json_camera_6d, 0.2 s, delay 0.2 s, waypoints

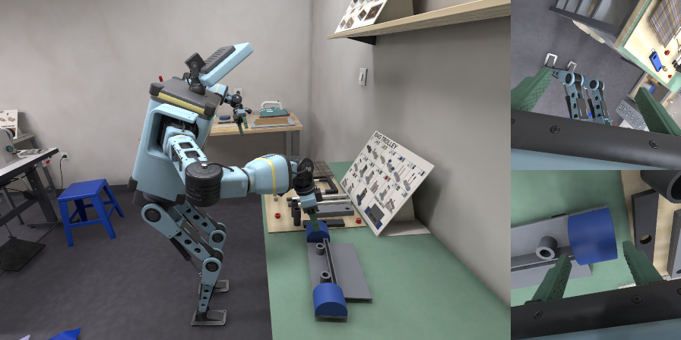R 205 175 903, 33 88 36, 9 -40 91, 68. L -73 -255 1691, 27 95 -17, 27 -25 -93, 110. Base. Camera 1403, -7 -91 -40
{"right": {"position": [0.205, 0.175, 0.903], "rotation": [-0.940, 0.265, 0.214, 0.093, -0.404, 0.910], "gripper": 0.068}, "left": {"position": [-0.073, -0.255, 1.691], "rotation": [0.925, -0.202, 0.322, 0.270, -0.248, -0.931], "gripper": 0.110}, "base": [0.000, 0.000, 0.000]}

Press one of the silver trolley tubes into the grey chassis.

{"right": {"position": [0.204, 0.144, 0.918], "rotation": [-0.914, 0.380, -0.145, -0.268, -0.294, 0.917], "gripper": 0.068}, "left": {"position": [-0.073, -0.255, 1.691], "rotation": [0.928, -0.204, 0.312, 0.260, -0.249, -0.933], "gripper": 0.110}, "base": [0.000, 0.000, 0.000]}
